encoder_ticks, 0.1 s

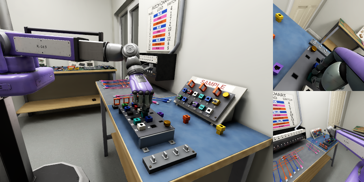R joints 22 86 86 -34 -69 67, 606 -320 75, 0 0 -100, 15 -99 1, 2, tips 15 38 122, 24 54 121, 6 54 123, -8 32 78, -18 32 70. Torso joints 692. Base. Camera 465 -751 285, 23 93 -29, 97 -24 2
2299,3030,86,1662,1265,2810,2,15,38,122,24,54,121,6,54,123,-8,32,78,-18,32,70,692,0,0,2048

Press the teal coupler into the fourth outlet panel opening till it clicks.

2299,3024,86,1661,1269,2813,0,15,43,122,24,53,121,6,52,123,-8,31,78,-18,32,71,692,0,0,2048
